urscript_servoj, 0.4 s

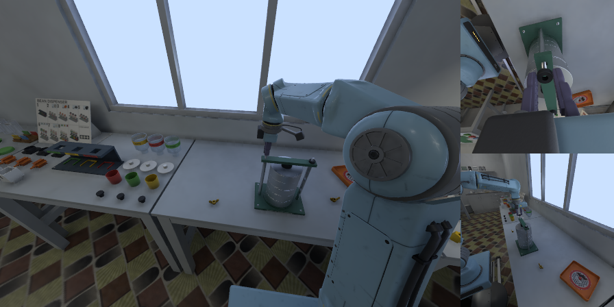R joints 1 14 20 90 -32 92 -97, 498 119 267, -1 1 -100, 100 -1 -1, 21. Torso joints 379. Camera 26 195 601, 79 10 -60, 12 -99 0
servoj([0.0137, 0.2432, 0.3479, 1.5711, -0.5544, 1.6056, -1.6938])
rq_move(181)
set_torso([0.379])

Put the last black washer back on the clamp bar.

servoj([0.0138, 0.2456, 0.3477, 1.5889, -0.5454, 1.5798, -1.6824])
rq_move(255)
